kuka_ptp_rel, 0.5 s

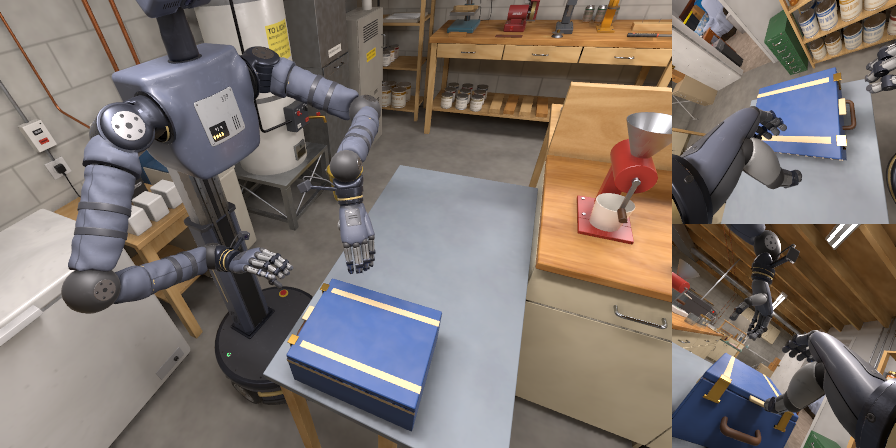R joints 29 49 -109 116 -81 -93 117, 376 -159 198, 87 9 -49, 48 5 87, 80, tips 15 -1 124, 21 94 125, 4 94 126, -13 95 122, -27 94 107. L joints 67 19 -82 94 56 -64 25, 517 -48 240, -6 9 -99, -63 77 11, 68, tips 15 -6 124, 21 -89 125, 4 -89 125, -13 -89 122, -27 -90 109. Torso joints 863. Base. Camera 856 -552 854, -46 62 -64, 84 53 -9

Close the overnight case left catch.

R: PTP_REL {A1 2.00, A2 7.22, A3 0.29, A4 8.11, A5 3.99, A6 4.07, A7 -1.10}
R: GRIP(93.8)
R: SET_thumb({thumb_x -0.1, thumb_y -6.3, thumb_z 0.0})
R: SET_index({index_x 0.1, index_y 7.0, index_z 0.0})
R: SET_middle({middle_x -0.1, middle_y 5.6, middle_z 0.0})
R: SET_ring({ring_x 0.7, ring_y 6.7, ring_z -0.4})
R: SET_little({little_x -0.4, little_y 4.4, little_z -3.0})
L: PTP_REL {A1 -0.95, A2 8.80, A3 2.39, A4 11.35, A5 -2.46, A6 1.33, A7 2.94}
L: GRIP(86.5)
L: SET_thumb({thumb_x -0.5, thumb_y 10.9, thumb_z 0.1})
L: SET_index({index_x 0.1, index_y -11.0, index_z 0.1})
L: SET_middle({middle_x -0.1, middle_y -10.6, middle_z 0.1})
L: SET_ring({ring_x 0.1, ring_y -10.9, ring_z -0.1})
L: SET_little({little_x -0.4, little_y -9.2, little_z -3.5})
